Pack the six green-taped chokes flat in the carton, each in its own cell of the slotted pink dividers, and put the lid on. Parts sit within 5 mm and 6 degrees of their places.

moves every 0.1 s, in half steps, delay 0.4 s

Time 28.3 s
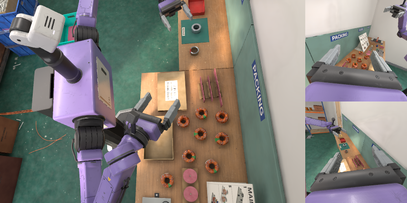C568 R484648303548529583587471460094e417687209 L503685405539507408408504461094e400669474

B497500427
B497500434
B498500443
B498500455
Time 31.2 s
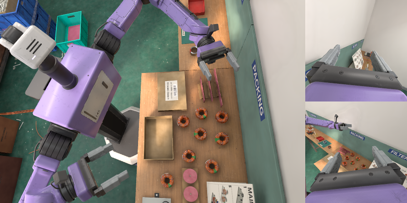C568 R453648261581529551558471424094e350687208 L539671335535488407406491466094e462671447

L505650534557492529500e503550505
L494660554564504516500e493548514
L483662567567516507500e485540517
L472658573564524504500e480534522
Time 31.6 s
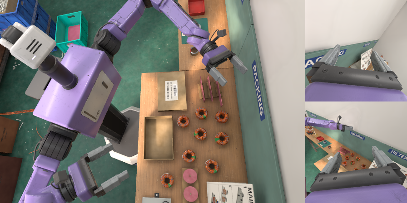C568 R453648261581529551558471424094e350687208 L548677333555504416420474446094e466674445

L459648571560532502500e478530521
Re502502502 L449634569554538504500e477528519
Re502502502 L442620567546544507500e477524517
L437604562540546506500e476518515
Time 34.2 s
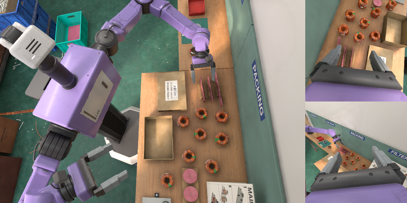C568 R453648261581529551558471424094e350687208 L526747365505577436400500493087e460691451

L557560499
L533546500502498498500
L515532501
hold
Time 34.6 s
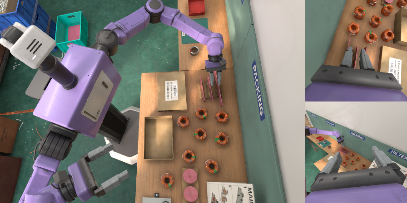C568 R453648261581529551558471424094e350687208 L545759365504576436400499493025e471698440

hold
L500502500
hold
hold
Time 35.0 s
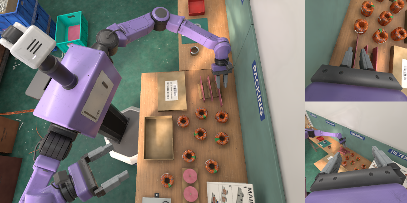C568 R453648261581529551558471424094e350687208 L552767364504577436400499493025e476702432

L500502490
L499508476
L498516451
L499526433
L498534431
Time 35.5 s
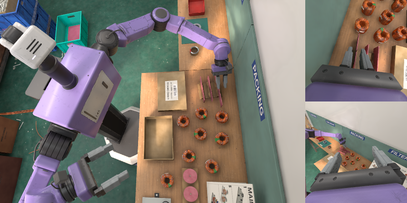C568 R453648261581529551558471424094e350687208 L552769364505577436400500493025e476702432

L499542443
L500546467
L499548484
L500540498
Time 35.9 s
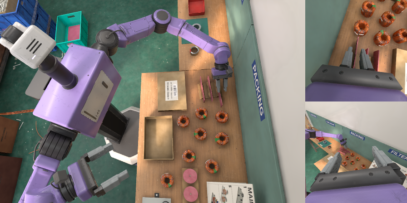C568 R453648261581529551558471424094e350687208 L552770360505577436400500493025e477704429

L500528500
L500516500
hold
hold
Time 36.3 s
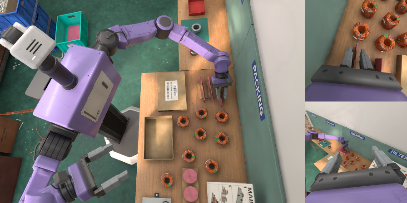C568 R453648261581529551558471424094e350687208 L552778351505577436400500493025e479707423

hold
L500500500500500500475
hold
hold
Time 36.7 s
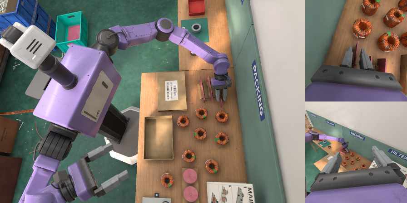C568 R453648261581529551558471424094e350687208 L552782351505577436400500493025e480709422

hold
hold
hold
L500486500
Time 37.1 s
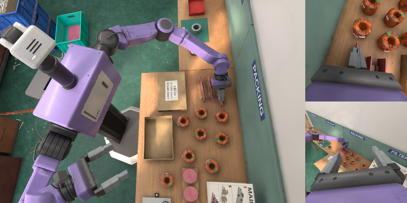C568 R453648261581529551558471424094e350687208 L552782351505577436400500492002e480709422

L500468500
L500434500
L494410499
L477398488
L452406473500502500500
L422428454
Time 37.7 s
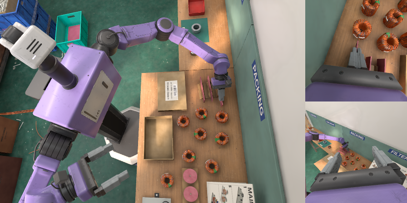C568 R453648261581529551558471424094e350687208 L552780351505577436400500492002e480708423

L401448442500504500500
L387464433500504502500
L380472430500504502500e483492526
L378474429
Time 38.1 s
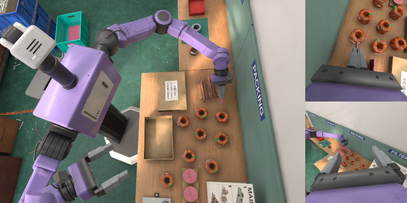C568 R453648261581529551558471424094e350687208 L550767350505577436400500492002e478701429

L377476427502504500500
L381478426
L382482422502504500500
L384490419500504502500
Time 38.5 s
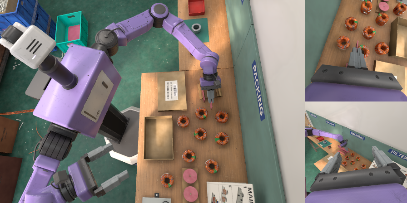C568 R453648261581529551558471424094e350687208 L535759341504577436400500494002e475698435

L387496414500504502500
L390504410
L394510407e534524434
L395516405502502500500e535532422
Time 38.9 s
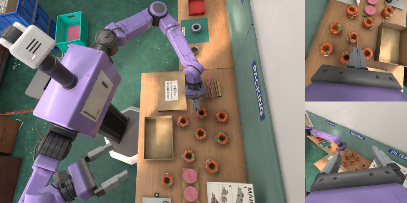C568 R453648261581529551558471424094e350687208 L512755327503578437400501496002e474697436

L399520402502504500500
L400520400
L402524399
L403526401500502502500
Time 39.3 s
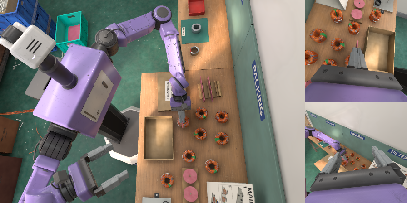C568 R453648261581529551558471424094e350687208 L494755313502578438400500497002e479698429

L408528406502504500500
L421534422e502538406
L442538442500502500500
L465536466
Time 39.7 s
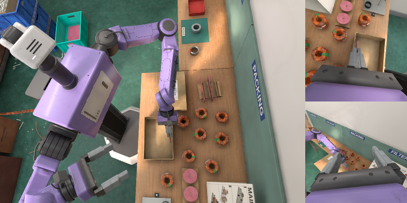C568 R453648261581529551558471424094e350687208 L478758296501579438400500499002e485704413

L483528485
L495518497
hold
hold
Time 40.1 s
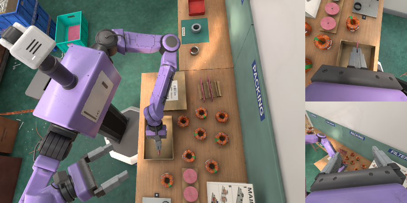C568 R453648261581529551558471424094e350687208 L465764282500579439400500501002e486710397

hold
hold
hold
L500502500
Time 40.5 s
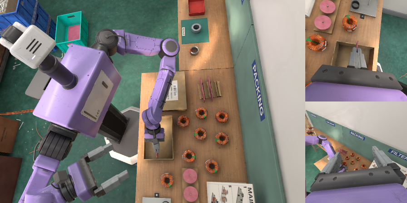C568 R453648261581529551558471424094e350687208 L463767280499579439400500501002e485712394

L500504498502500500500
L500514498
L500522498
L499520496
L498512492
L499506494496500499500
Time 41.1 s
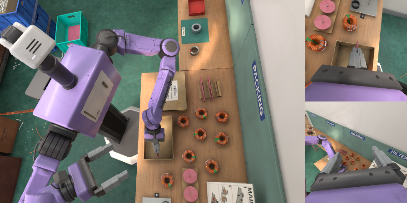C568 R453648261581529551558471424094e350687208 L463768280499579439400500501002e485713394

L500508498492500500500
L500518502
L500530502
L500544502
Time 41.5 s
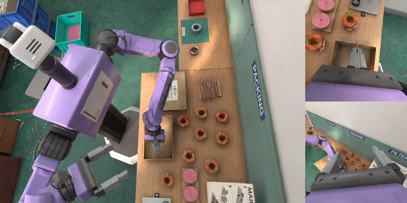C568 R453648261581529551558471424094e350687208 L462771280500579439400500501002e484714393

L500552502
L498548502
L500538502
L498522500
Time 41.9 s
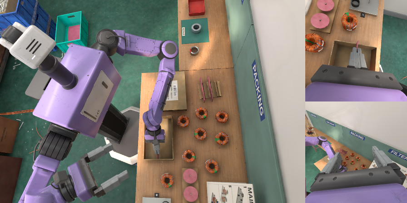C568 R453648261581529551558471424094e350687208 L462773279500577437400500501002e483716394

L500510500
hold
hold
L500500500500500500516
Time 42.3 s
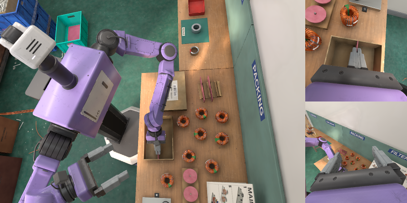C568 R453648261581529551558471424094e350687208 L462781280500577437400500501002e482720394

hold
hold
hold
L500498500
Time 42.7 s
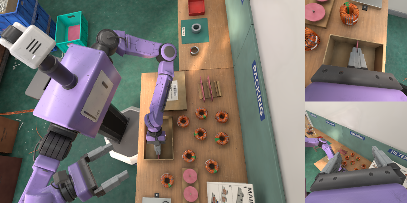C568 R453648261581529551558471424094e350687208 L462782280500577436400500501002e481720394

L500486500
L500466502
L503434504
L507410507e519460515
L527402525500498500500
L552412547
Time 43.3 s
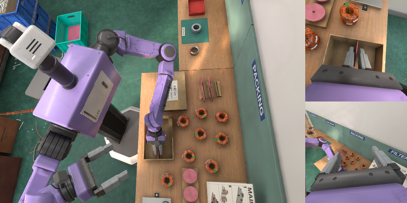C568 R453648261581529551558471424094e350687208 L462782279500577436400500501018e481720394

L577432570
L592452584498498500507
L602466592
L605474595500498500500e481460600
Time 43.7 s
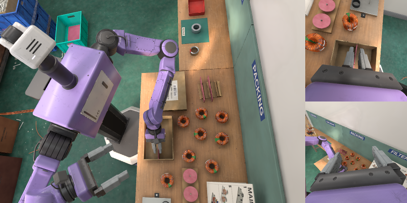C568 R453648261581529551558471424094e350687208 L464770281500577436400500500018e484714396

L605476595500498500500e474466595
L605478595500496500500
L603480598
L602486602
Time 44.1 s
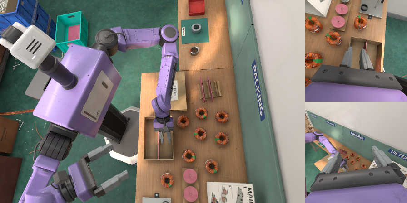C568 R453648261581529551558471424094e350687208 L475761291501577436400500499025e485705411

L598490605500498500500
R500500500 L595496607
L589504611500498500500
L586512615500498500500
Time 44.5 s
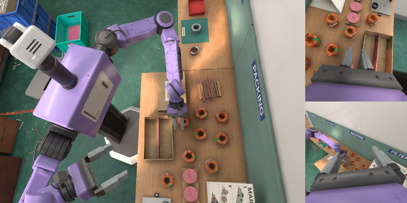C568 R453648261581529551558471424094e350687208 L492757307502577436400500498025e480700426

L583518618500496500500
L579522619
L577524619
L577524619502498500500
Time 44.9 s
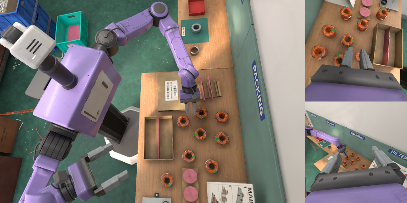C568 R453648261581529551558471424094e350687208 L508755324502577436400500497025e474696436

L576526617e483506516
L575526611500496500500
L564532595
L549536574
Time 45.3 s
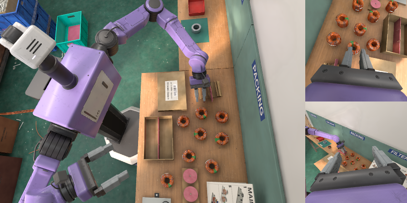C568 R453648261581529551558471424094e350687208 L522758343503576436400500495025e469695443

L527536546
L513530522
L504518507
hold
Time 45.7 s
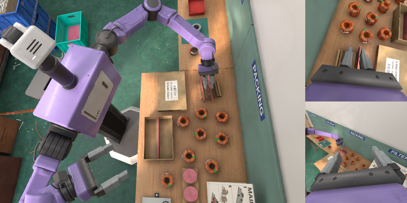C568 R453648261581529551558471424094e350687208 L535763364504576436400500493025e467696445

hold
hold
L501506485
L502514469
